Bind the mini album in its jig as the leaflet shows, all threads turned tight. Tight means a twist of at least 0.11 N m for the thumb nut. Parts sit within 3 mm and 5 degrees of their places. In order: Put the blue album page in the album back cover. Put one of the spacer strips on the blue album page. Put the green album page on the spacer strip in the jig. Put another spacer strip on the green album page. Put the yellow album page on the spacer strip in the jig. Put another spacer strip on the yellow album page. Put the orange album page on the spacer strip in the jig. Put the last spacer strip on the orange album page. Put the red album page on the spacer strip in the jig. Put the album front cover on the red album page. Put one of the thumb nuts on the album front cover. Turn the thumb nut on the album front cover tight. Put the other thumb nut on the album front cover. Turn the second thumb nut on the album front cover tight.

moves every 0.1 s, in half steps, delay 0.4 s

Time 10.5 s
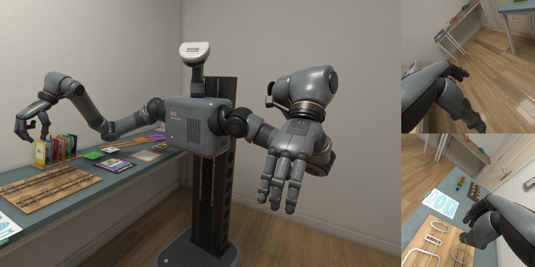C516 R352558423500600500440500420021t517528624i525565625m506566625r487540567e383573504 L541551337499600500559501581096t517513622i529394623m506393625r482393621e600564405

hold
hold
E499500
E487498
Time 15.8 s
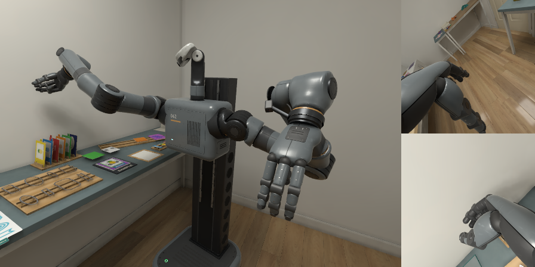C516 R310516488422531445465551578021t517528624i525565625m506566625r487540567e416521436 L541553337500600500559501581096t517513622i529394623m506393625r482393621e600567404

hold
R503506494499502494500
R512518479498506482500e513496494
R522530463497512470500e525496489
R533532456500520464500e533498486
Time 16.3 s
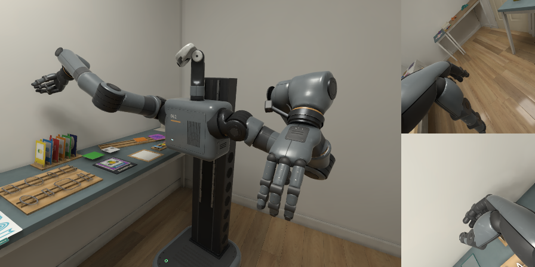C516 R311517487423532445465551578021t517528624i525565625m506566625r487540567e416521436 L541553337500600500559501580096t517513622i529394623m506393625r482393621e600567404

R540526459504526463500e535500486
R540516465507526469500e533496488
R534508476508522477500e525498491
R521502488507514487500e515500494
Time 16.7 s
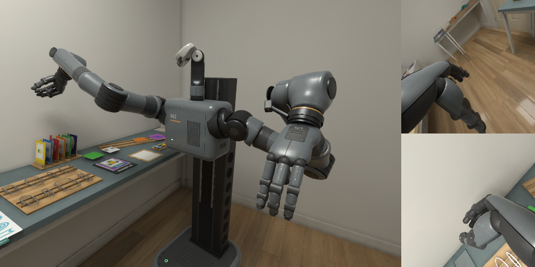C516 R315523481426546451483557580021t517528624i525565625m506566625r487540567e421521433 L541553337500600500559501580096t517513622i529394623m506393625r482393621e600567404

hold
R500500498
hold
hold
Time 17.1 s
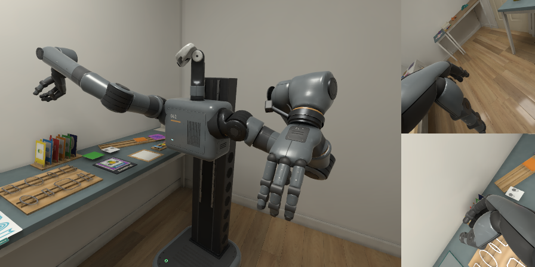C516 R323526476428561466506554584021t517528624i525565625m506566625r487540567e427521431 L541553337500600500559501581096t517513622i529394623m506393625r482393621e600567404

R504514504505504493500
R507530507510508485500
R509544509514512478500
R511550511515514474500
R513554513517514472500
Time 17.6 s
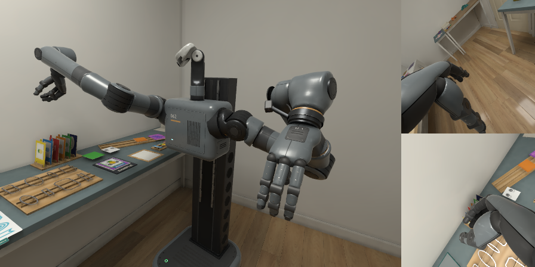C516 R323526476428561467506553584021t517528624i525565625m506566625r487540567e427521431 L541553337500600500559501580096t517513622i529394623m506393625r482393621e600567404

R514554515519516472500e482530502
R513556513519516472500e480526504
R511558513519516472500
R511558513519514472500
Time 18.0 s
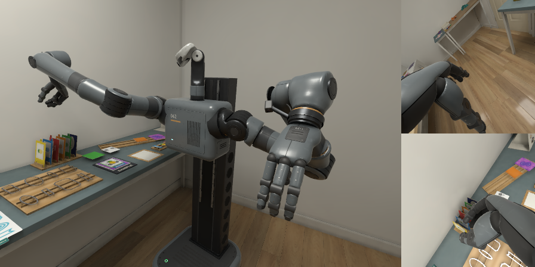C516 R325534478436574478520543588021t517528624i525565625m506566625r487540567e424526431 L541553337500600500559501580096t517513622i529394623m506393625r482393621e600567404

R511558513519514470500
R509556513517514472500
R506556513515514476500
R490554517512510483500e468526516
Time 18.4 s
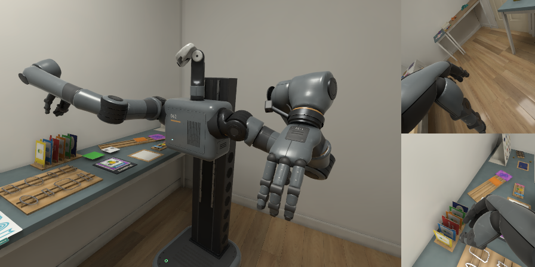C516 R329548482454589499540522589021t517528624i525565625m506566625r487540567e419535432 L541553337499600500559501580096t517513622i529394623m506393625r482393621e600567404

R472548517507506487500e464512520
R466540516503504494500
R469528511
R481514506
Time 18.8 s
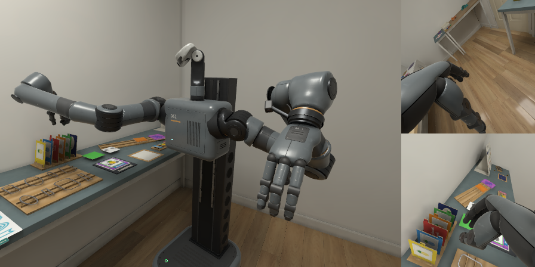C516 R331559485471595513550504586021t517528624i525565625m506566625r487540567e415541434 L541553337499600500559501580096t517513622i529394623m506393625r482393621e600567404

hold
hold
hold
R482512504498498500500t500503500i500498500m500497500
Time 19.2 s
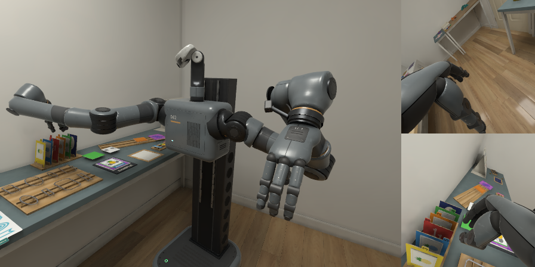C516 R325568488477596517553498585021t517528624i525565625m506566625r487540567e408544438 L541553337500600500559500580096t517513622i529394623m506393625r482393621e600568404

R465524508t500505500i500495500m500495500
R459532509t500501500i500499500m500499500
R460536506498498500500t501510497i500495499m500495498r500500499
R470540503t500502500i500498500m500498500r500500499
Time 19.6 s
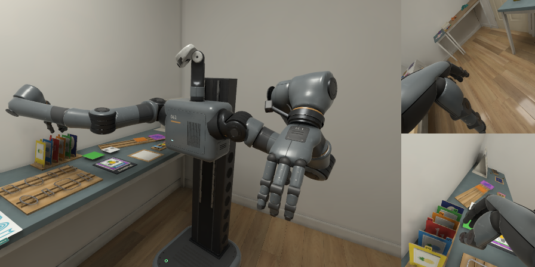C516 R324569489476596517553498585021t517528624i525565625m506566625r487540567e406544439 L541553337500600500559501580096t517513622i529394623m506393625r482393621e600568404

R480542498t500507498i500496499m500496499e489508511
R487538495t501514495i499492497m500492497r500500497e495510507
R492530497t499497501i500501500m500501500r500500501e496508504
R496518498e498506502
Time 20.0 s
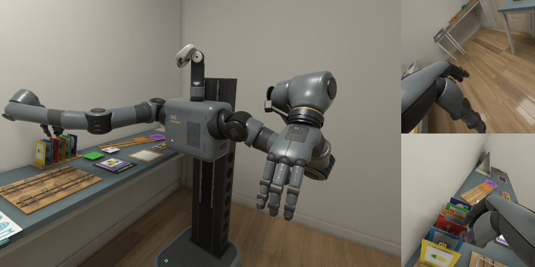C516 R316576490477596515552499585009t518535622i525561624m506561624r487540566e400547444 L541553337500600500559501580096t517513622i529394623m506393625r482393621e600568404

Rt499489504m500504502r500500502e496506502
Rt500496501m500504502
hold
hold
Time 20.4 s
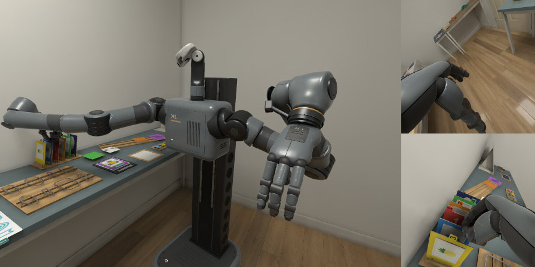C516 R313583489476596515552499586002t517539622i524558623m506558623r487540566e399548445 L541553337499600500559501581096t517513622i529394623m506393625r482393621e600567404

Rt500501500m500503501
hold
Rt500503500i500499501m500498501
Rt500506500i500497501m500495500
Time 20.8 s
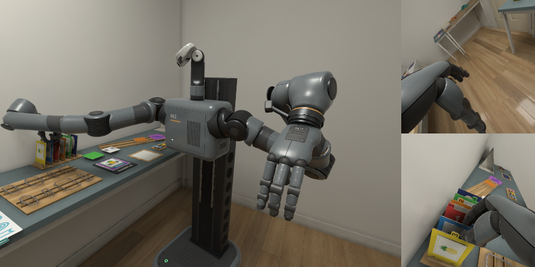C516 R313584489476596515552499586011t517533624i525560624m506560625r487540567e399549445 L541553337500600500559501581096t517513622i529394623m506393625r482393621e600567404

Ri500495500m500494499
Rt500505500i499493500m500493499
Ri499494500m500497500
Rt501508497i500497498m500497498
Rt503523490i499491495m500490494r500500497
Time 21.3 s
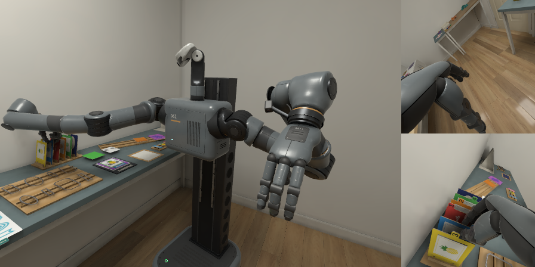C516 R313584489476596515552499586005t517537624i525559625m506557625r487540567e399549445 L541553337500600500559501580096t517513622i529394623m506393625r482393621e600567404

Rt505536480i499484491m500484489
Rt506536479i498481491m500482489r500500497
Rt506534480i498480490m500481488r500500497
R504498500t506533481r500500497
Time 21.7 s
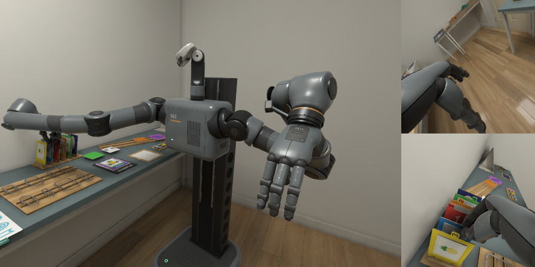C516 R313584489476596515552500586000t517541623i524555624m506554625r487540566e399549445 L541553337500600500559501580096t517513622i529394623m506393625r482393621e600567404

R515490494r500500497
R529480489r500500497
R546470483
R560464479r500501497e552486460
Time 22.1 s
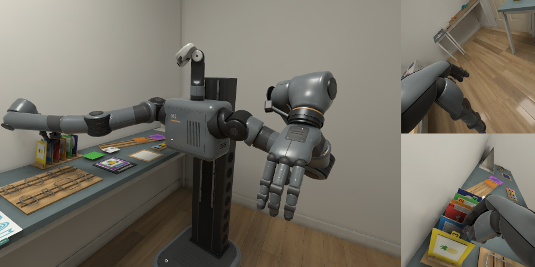C516 R313584489476596515552500586000t516543622i524554624m506554624r487540562e399549445 L541553337500600500559501580096t517513622i529394623m506393625r482393621e600567404

R572458474
R578454475498502498500
R579456489492500499500r500501499e565480467
R574464512486498500500e559452469
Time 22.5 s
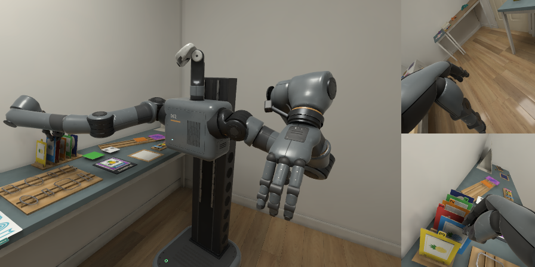C516 R322578486476596515551500586000t516543622i524554624m506554624r487541558e407547439 L541553337500600500559500580096t517513622i529394623m506393625r482393621e600567404

R559478544478496498500e536428484
R544492568470494497500e510424499
R531496579468492500500e485434512
R531502581468492500500e474444519
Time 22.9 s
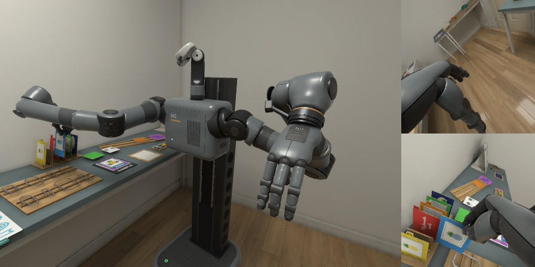C516 R337570483475596511551503586000t516543622i524555624m506554624r487542557e418545432 L541553337500600500559500581096t517513622i529394623m506393625r482393621e600567405

R531500579468494500500e463440528
R532500575468494500500e458436537
R532500571470492499500e452450542
R530500567472494499500e451460544
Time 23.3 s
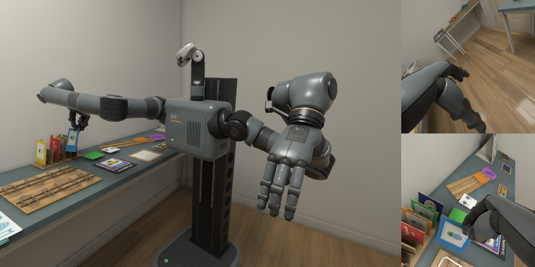C516 R347568498476596484546525585000t516543622i524555624m506554624r487542557e420527432 L541553337500600500559500580096t517513622i529394623m506393625r482393621e600567404

R523500558476494499500
R520500550480496500500
R517500540486496500500
R513500531488498499500
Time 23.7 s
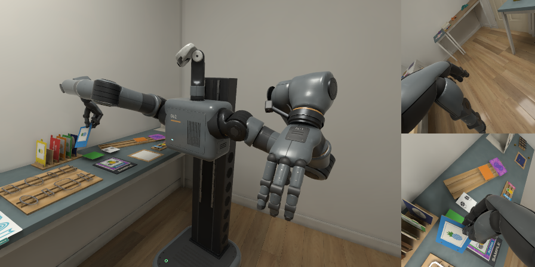C516 R353568511478590464543543580000t516543622i524555624m506554624r487542557e413517439 L541554337499600500559501580096t517513622i529394623m506393625r482393621e600567404

R508500515
R503500506498500500500
hold
hold
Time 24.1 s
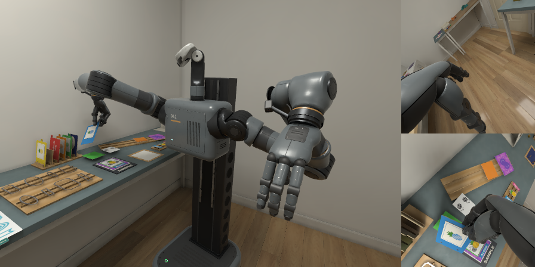C516 R357568521480584450540554574000t516543622i524555624m506554624r487542557e404510448 L541553337499600500559501580096t517513622i529394623m506393625r482393621e600567404

hold
B495500497
B487500492
B478500484
B469501478
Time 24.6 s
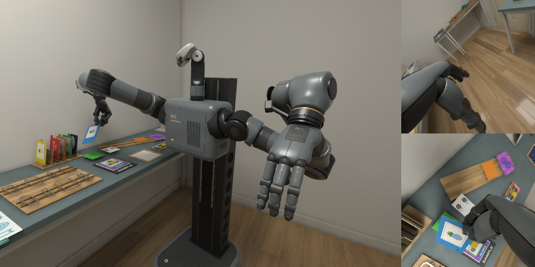C516 R358568522480583448540555573000t516543622i524555624m506554624r487542557e402508451 L541553337500600500559501580096t517513622i529394623m506393625r482393621e600567404

B460501473
L501498504 B453501470
R503498504 B446502466
B441502461
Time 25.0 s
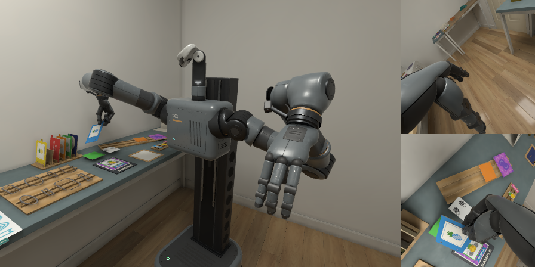C516 R361568528479584449542555572000t516543622i524555624m506554624r487542557e405509457 L541554340500600500561500579096t517513622i529394623m506393625r482393621e602567406

B437502459
R501500502 B433503458
B431503455
L500500500 B430503455
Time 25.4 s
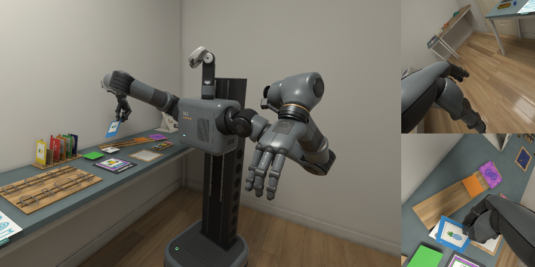C516 R379568557474583451548555568000t516543622i524555624m506554624r487542557e415509481 L540554353500600500568500573096t517513622i529394623m506393625r482393621e606567413

B431503457
B432503457
B435503458
B439502461
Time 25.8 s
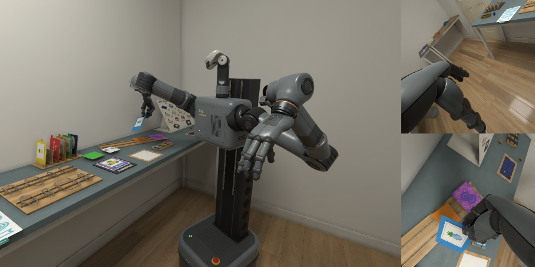C516 R408568596468583455557555561000t516543622i524555624m506554624r487542557e434508516 L541553371500600500577500564096t517513622i529394623m506393625r482393621e615567422

B445502465
Rt506532482m500480488r500501500 B451502470
R497500495 B458502473
B466501479
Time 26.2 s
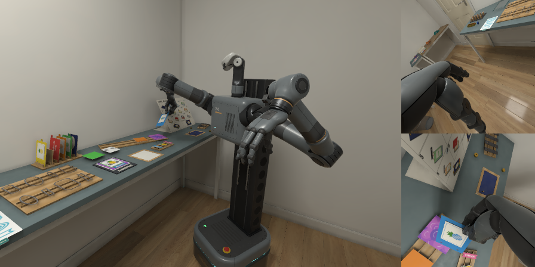C516 R447568634461583460565555552000t516543622i524555624m506554624r487542557e463508554 L545553392499600500586501552096t517513622i529394623m506393625r482393621e627567432

L499502498 B475501486
R495500496 L499502496 B484501491
B493501496
hold
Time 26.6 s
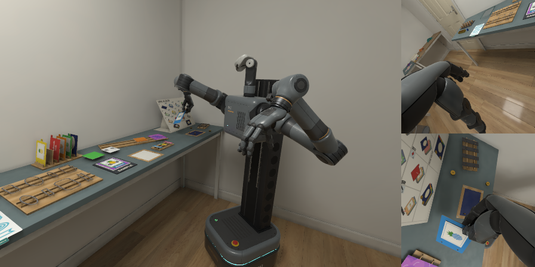C516 R474568654458583464570555546000t517543622i524555624m506553624r486543556e481508571 L549553405499600500590501543096t517513622i529394623m506393625r482393621e634567437

hold
hold
hold
hold
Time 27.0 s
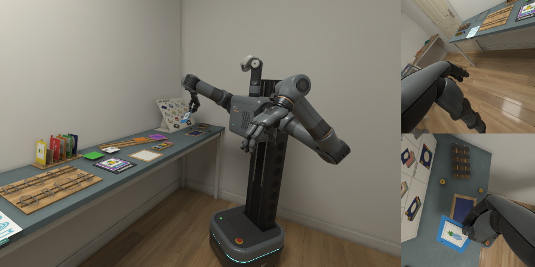C516 R481567658457583465571555544000t517543622i524555624m506553624r486543556e485508574 L552553408499600500591501542096t517513622i529394623m506393625r482393621e636567438

hold
hold
hold
hold
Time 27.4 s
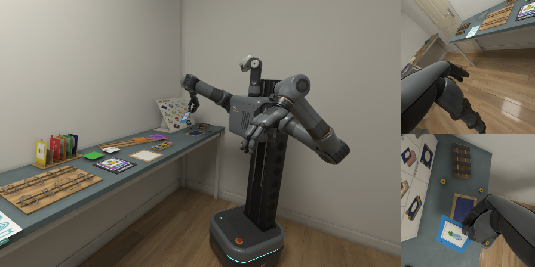C516 R481568658457583465571555544000t517543622i524555624m506553624r486543556e485509574 L552553407499600500591501542096t517513622i529394623m506393625r482393621e636567438

R523512505496498508500 B500500500
R547528508492496516500
R566538514489494523500
R579546518487492526500e511454581
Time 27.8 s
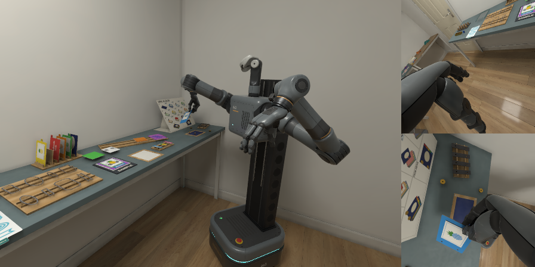C516 R481568658457583465571555544000t517543622i524555624m506553624r486543556e485509574 L551553407499600500591501542096t517513622i529394623m506393625r482393621e636567438

R586550517484490529500
R588552516484490529500
R590552517485492530500
R588552516486492529500
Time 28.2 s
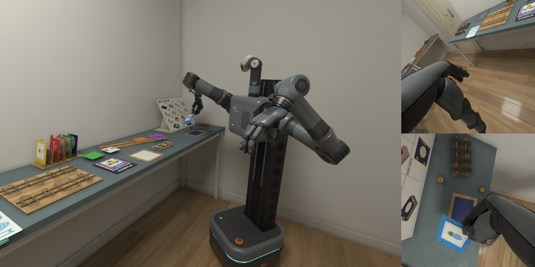C516 R489572660450576459563564543000t517543622i524555624m506553624r486543556e486504581 L551554407499600500591500541096t517513622i529394623m506393625r482393621e636567438

R584550514485492528500
R578546513486492525500
R567544511488492521500
R553544509490494517500
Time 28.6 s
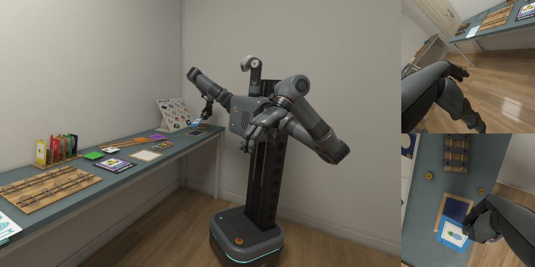C516 R508583663438558447544582537000t517543622i524555624m506553624r486543556e491496608 L551553407499600500591500541096t517513622i529394623m506393625r482393621e636567438

R531540505495498511500
R513536501
R503522498500500500500
hold
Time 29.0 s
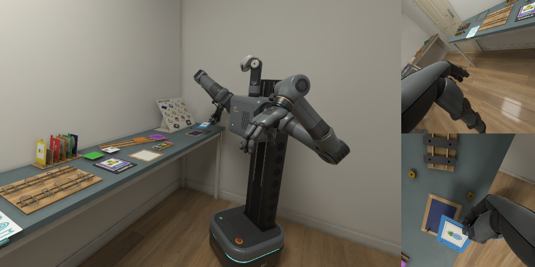C516 R524592665432538438524592530000t517543622i524555624m506553624r486543556e503501636 L551553408499600500591501541096t517513622i529394623m506393625r482393621e636567438

hold
hold
R478500503503500500500
R456500504504498502500
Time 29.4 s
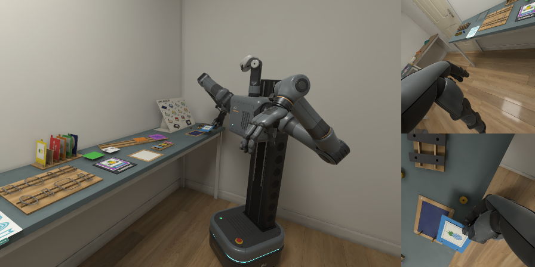C516 R528599666431533436519594528000t517543622i524555624m506553624r486543556e508505644 L551553407499600500591501542096t517513622i529394623m506393625r482393621e636567438

R441500503504498502500
R436500504504500502500
R439502504505500504500
R445502502505498504500
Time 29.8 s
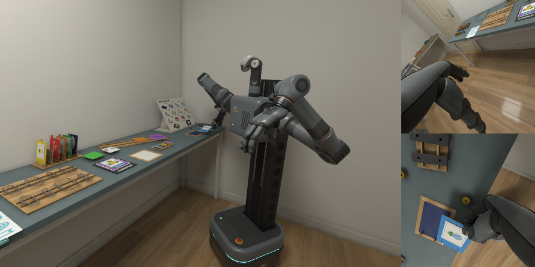C516 R525599666431534436519594529000t517543622i524555624m506553624r486543556e507504643 L552553408499600500591501542096t517513622i529394623m506393625r482393621e636567438

R453500504
R461502503503500500500e499488488
R471504501
R483506500501500502500
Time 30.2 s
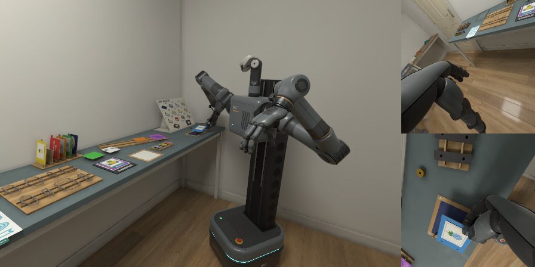C516 R511600667431535437516593533000t517543622i524555624m506553624r486543556e504501637 L551553407499600500591501542096t517513622i529394623m506393625r482393621e636567438

R493508500
R498508501
R500508500
R502506499
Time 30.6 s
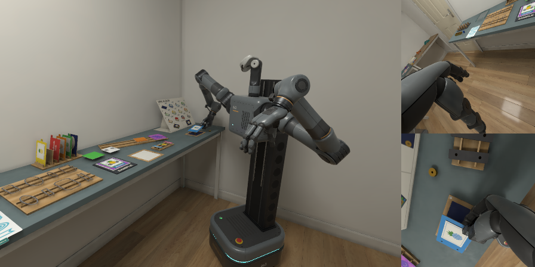C516 R504601667431535437516593534000t517543622i524555624m506553624r486543556e503499635 L551553407499600500591501542096t517513622i529394623m506393625r482393621e636567438

R502506499
R500506500
R499506498
R500506500t506531483i498479489m500480487
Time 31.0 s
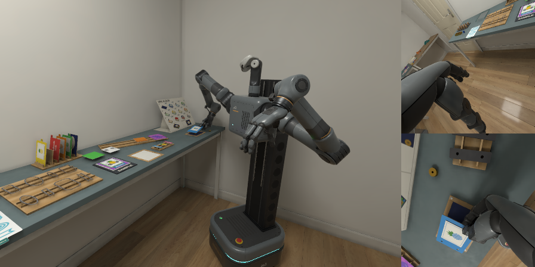C516 R504602667431535437515593534000t517543622i524555624m506553624r486543556e504500636 L551553408499600500591501542096t517513622i529394623m506393625r482393621e636567438

hold
R500500500
hold
hold
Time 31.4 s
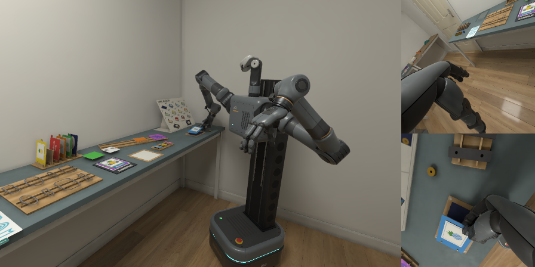C516 R504604667431535437515593534000t517543622i524555624m506553624r486543556e504500637 L551553408499600500591501542096t517513622i529394623m506393625r482393621e636567438

Rt504525488i499484493m500485491
Rt501509497i500494498m500495497
Rt500499500i500501500m500501500
Rt500499500i500501500
Rt500499500i500502500m500502500
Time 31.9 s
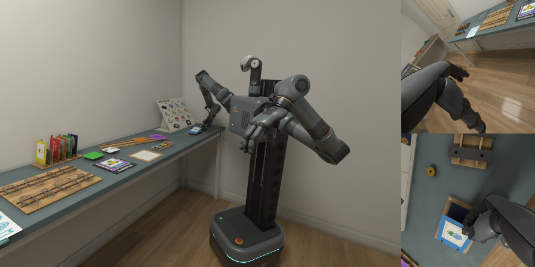C516 R504604667431535437515593534000t517542622i524554624m506553624r486543556e504500637 L551553407499600500591501542096t517513622i529394623m506393625r482393621e636567438

Rt500499500i500502500m500502500
Rt500494500i501505500m500506500r500499502
Rt500489500i501509500m500509500r500499505
Ri501507500r500499505
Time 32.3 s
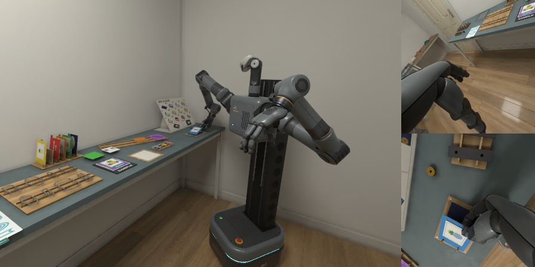C516 R504604667431535437515593534000t517540623i524556625m506555624r486543556e504500637 L551553407499600500591501542096t517513622i529394623m506393625r482393621e636567438

Rr500499505
Rr500499505
Rm500501500r500499504
Rr500499503
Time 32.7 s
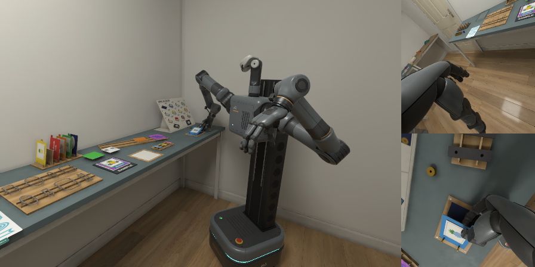C516 R504604667431535437515593534011t517534623i525562625m506561624r487542559e504500637 L551553407499600500591501542096t517513622i529394623m506393625r482393621e636567438

hold
R498500501500500497500
R494502502504502488500
R490504503507504478500
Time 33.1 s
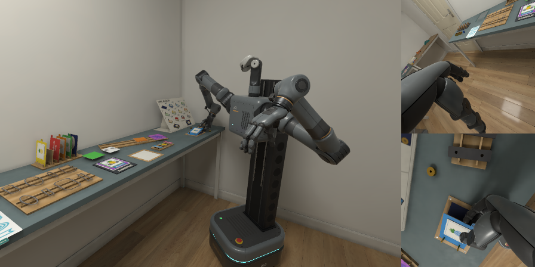C516 R504604667431535437515593534021t517529623i525566625m506565624r487541566e504500637 L551553407499600500591501542096t517513622i529394623m506393625r482393621e636567438

R485504503506504471500
R485504506508504470500
R491504511514500471500
R500502517516494474500
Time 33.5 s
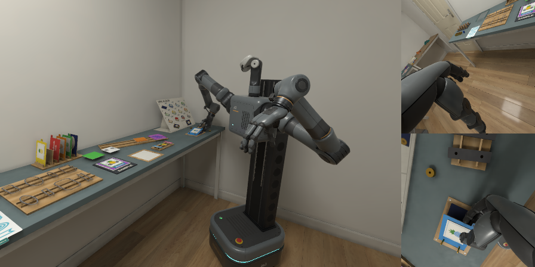C516 R503604668432540438521591536021t517529623i525566625m506566624r487540567e503500635 L552553408499600500591501541096t517513622i529394623m506393625r482393621e636567438

R507502524517492478500
R511500526516492484500
R516484518514494488500
R519468506510498490500
